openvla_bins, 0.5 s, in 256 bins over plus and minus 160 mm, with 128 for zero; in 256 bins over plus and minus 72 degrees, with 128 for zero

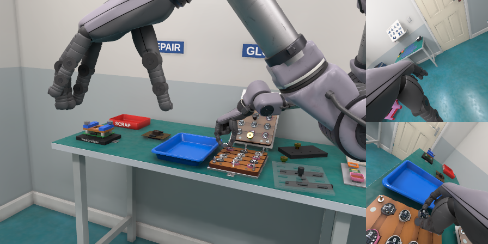R 157 75 1147, -4 97 25, -83 -17 54, 12, tips 14 27 124, 22 64 125, 5 45 64, -12 41 57, -28 40 51. L -81 -28 389, -4 97 25, 100 5 -6, 96, tips 15 12 123, 26 -105 124, 5 -106 125, -16 -106 122, -40 -102 103. Base. Camera 421, 4 -97 -25

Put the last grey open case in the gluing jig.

134 139 133 128 129 128 0 128 128 128 128 128 128 128 128 128 128 129 127 128 128 128 128 128 128 128 128 128 255 128 128 128 128 128 128 128 128 128 128 128 128 128 128 128 128 128 128
